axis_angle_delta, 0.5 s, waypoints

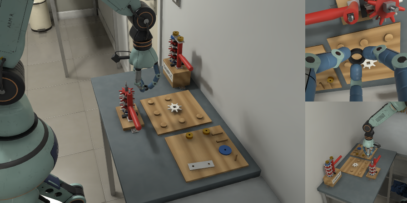R 401 13 159, 2 -2 -100, 66 75 0, 21, tips 0 -18 147, 17 10 146, -16 9 147. Base. Camera 172 -846 771, 23 76 -61, 96 -29 0

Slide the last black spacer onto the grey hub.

position: -5.4 5.5 1.4; rotation: 0.06 0.04 -1.00 8.2; gripper: 0.6; thumb: 0.0 0.3 -0.1; index: -0.4 -0.3 -0.1; middle: 0.4 -0.3 -0.2
base: 0.0 0.0 0.0
